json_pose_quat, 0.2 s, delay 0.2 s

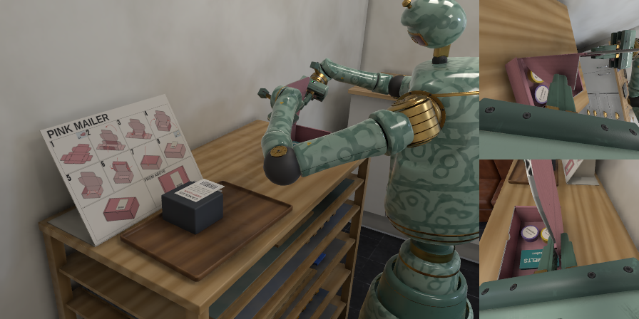R 554 -153 164, 10 86 -49, 96 5 27, 8. L 513 32 166, 39 -75 -54, -44 -66 60, 0. Base. Camera -126 1254 606, 51 -76 -39, -83 -56 2
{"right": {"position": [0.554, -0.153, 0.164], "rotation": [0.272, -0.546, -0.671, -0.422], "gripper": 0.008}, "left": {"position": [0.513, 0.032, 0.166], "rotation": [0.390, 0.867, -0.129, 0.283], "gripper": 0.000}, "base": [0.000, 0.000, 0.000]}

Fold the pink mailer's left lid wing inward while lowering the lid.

{"right": {"position": [0.529, -0.153, 0.151], "rotation": [0.178, -0.482, -0.703, -0.492], "gripper": 0.000}, "left": {"position": [0.492, 0.032, 0.146], "rotation": [0.389, 0.867, -0.129, 0.283]}}
